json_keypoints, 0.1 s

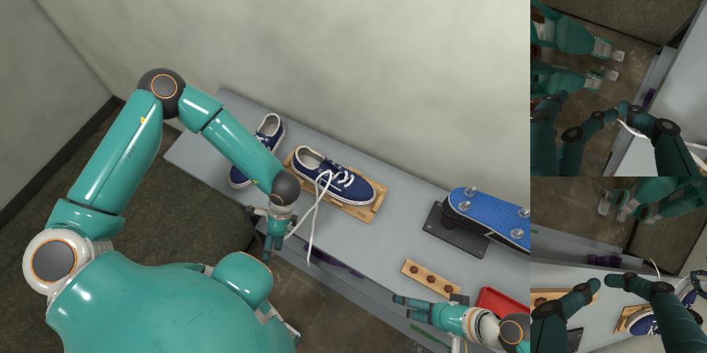R 304 -319 906, -3 47 -88, -36 82 44, 30, tips 0 -32 146, 12 -8 133, -12 37 146. L 289 29 857, -25 0 -97, 93 30 -24, 29, tips 0 7 145, 12 -72 147, -12 -7 146. Base. Camera 144 -131 1693, 31 31 -90, 54 -84 -10
{"right": {"points": [308.0, -374.4, 1012.1, 313.5, -338.9, 895.0, 295.4, -298.2, 917.0], "thumb": [0.0, -32.1, 145.6], "index": [11.5, -8.2, 133.4], "middle": [-11.5, 37.4, 146.5]}, "left": {"points": [319.1, 29.0, 973.3, 311.9, 36.4, 851.3, 266.4, 21.9, 863.0], "thumb": [0.0, 6.7, 145.0], "index": [11.5, -72.0, 146.8], "middle": [-11.5, -7.0, 145.6]}, "base": [0.0, 0.0, 0.000]}

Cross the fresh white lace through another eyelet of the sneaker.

{"right": {"points": [307.9, -374.5, 1011.7, 313.3, -338.8, 894.7, 295.4, -298.3, 916.6], "thumb": [0.0, -31.7, 145.9], "index": [11.5, -8.4, 133.2], "middle": [-11.5, 38.0, 146.5]}, "left": {"points": [313.1, 28.5, 933.4, 306.6, 35.5, 811.5, 262.4, 21.4, 822.3], "thumb": [0.0, 6.5, 145.2], "index": [11.5, -71.9, 147.4], "middle": [-11.5, -5.8, 145.1]}}
